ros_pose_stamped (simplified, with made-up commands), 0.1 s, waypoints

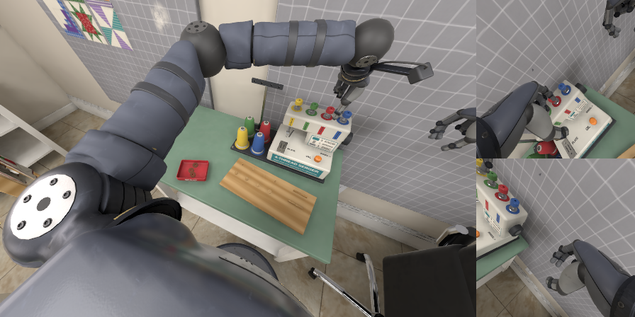R 678 -301 286, 0 0 -100, 91 41 -1, 29, tips 15 25 124, 24 68 125, 7 68 125, -10 40 66, -21 39 59. L 628 -22 316, 0 0 -100, -98 20 0, 42, tips 15 -8 125, 15 -86 126, 6 -43 74, -10 -40 66, -21 -39 59. Base. Head 32 54. Camera 112 38 626, 50 30 -81, 52 -85 0
right_pose: {position: {x: 0.6783, y: -0.3009, z: 0.2858}, orientation: {x: -0.545, y: -0.838, z: 0.003, w: 0.000}}
right_gripper: {position: 0.0285}
right_thumb: {thumb_x: 0.0151, thumb_y: 0.0248, thumb_z: 0.1243}
right_index: {index_x: 0.0242, index_y: 0.0685, index_z: 0.1254}
right_middle: {middle_x: 0.0066, middle_y: 0.0683, middle_z: 0.1253}
right_ring: {ring_x: -0.0096, ring_y: 0.0402, ring_z: 0.0659}
right_little: {little_x: -0.0211, little_y: 0.0394, little_z: 0.0594}
left_pose: {position: {x: 0.6283, y: -0.0217, z: 0.3157}, orientation: {x: -0.632, y: 0.775, z: -0.001, w: 0.001}}
left_gripper: {position: 0.0416}
left_thumb: {thumb_x: 0.0151, thumb_y: -0.0079, thumb_z: 0.1246}
left_index: {index_x: 0.0147, index_y: -0.0855, index_z: 0.1256}
left_middle: {middle_x: 0.0058, middle_y: -0.0434, middle_z: 0.0741}
left_ring: {ring_x: -0.0099, ring_y: -0.0400, ring_z: 0.0660}
left_little: {little_x: -0.0213, little_y: -0.0392, little_z: 0.0591}
base: {forward: 0.0000, left: 0.0000, turn_left: 0.000}
head: {pan: 0.550, tilt: 0.951}

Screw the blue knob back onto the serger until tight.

right_pose: {position: {x: 0.6784, y: -0.3007, z: 0.2860}, orientation: {x: -0.546, y: -0.838, z: 0.003, w: 0.002}}
right_gripper: {position: 0.0287}
right_thumb: {thumb_x: 0.0143, thumb_y: 0.0239, thumb_z: 0.1243}
right_index: {index_x: 0.0241, index_y: 0.0685, index_z: 0.1253}
right_middle: {middle_x: 0.0066, middle_y: 0.0682, middle_z: 0.1253}
right_ring: {ring_x: -0.0097, ring_y: 0.0400, ring_z: 0.0654}
right_little: {little_x: -0.0209, little_y: 0.0395, little_z: 0.0595}
left_pose: {position: {x: 0.6008, y: -0.0151, z: 0.3157}, orientation: {x: -0.681, y: 0.732, z: -0.001, w: 0.001}}
left_gripper: {position: 0.0409}
left_thumb: {thumb_x: 0.0150, thumb_y: -0.0080, thumb_z: 0.1246}
left_index: {index_x: 0.0147, index_y: -0.0854, index_z: 0.1256}
left_middle: {middle_x: 0.0058, middle_y: -0.0435, middle_z: 0.0743}
left_ring: {ring_x: -0.0101, ring_y: -0.0401, ring_z: 0.0653}
left_little: {little_x: -0.0216, little_y: -0.0393, little_z: 0.0585}
base: {forward: -0.0002, left: 0.0000, turn_left: 0.001}
head: {pan: 0.548, tilt: 0.950}
